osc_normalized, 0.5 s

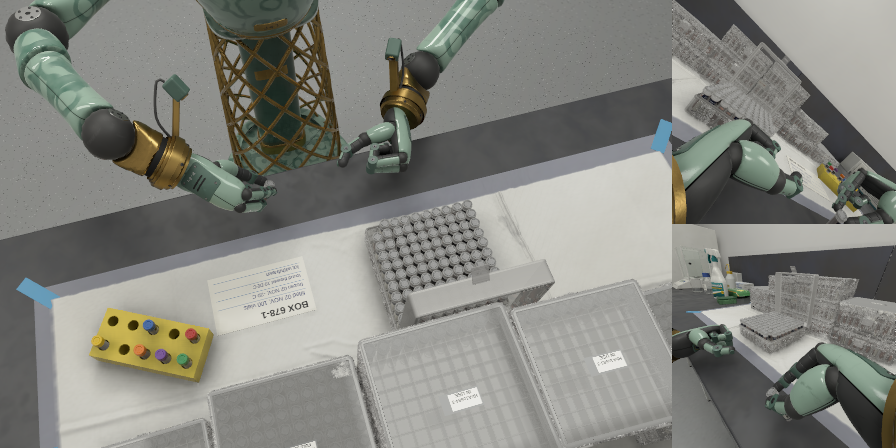R 502 -76 51, -24 62 -75, 92 39 2, 3, tips 13 27 105, 13 46 106, 6 37 55. L 510 36 57, 26 -97 0, -97 -26 0, 0, tips 13 -26 103, 19 -38 45, 5 -36 42. Camera 891 -72 705, -43 10 -90, 26 97 -2

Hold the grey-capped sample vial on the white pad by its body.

[0.014, 0.059, -0.005, 0.408, 0.098, -0.499, 1.00, 0.000, 0.000, 0.000, 0.000, 0.000, 0.000, 0.000, 0.000, 0.000, 0.000, -0.002, 0.000, 0.000, 0.000, 0.000, 0.99, 0.000, 0.000, 0.000, 0.000, 0.000, 0.000, 0.000, 0.000, 0.000]
